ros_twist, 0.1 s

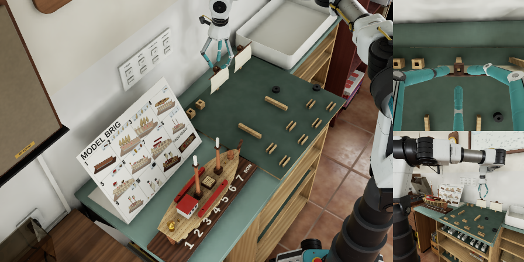R 487 -615 974, 6 -5 -100, -92 -38 -4, 35, tips 0 -24 200, 21 12 200, -21 12 200. Base. Camera 458 686 2112, 7 -64 -76, -100 -4 -6

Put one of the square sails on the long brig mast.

twist: {linear: {x: 0.002, y: 0.000, z: -0.075}, angular: {x: 0.00, y: 0.00, z: 0.00}}
gripper: {position: 0.035}
thumb: {thumb_x: 0.000, thumb_y: 0.000, thumb_z: 0.000}
index: {index_x: 0.000, index_y: 0.000, index_z: 0.000}
middle: {middle_x: 0.000, middle_y: 0.000, middle_z: 0.000}
cmd_vel: {linear: {x: 0.000, y: 0.000}, angular: {z: 0.00}}
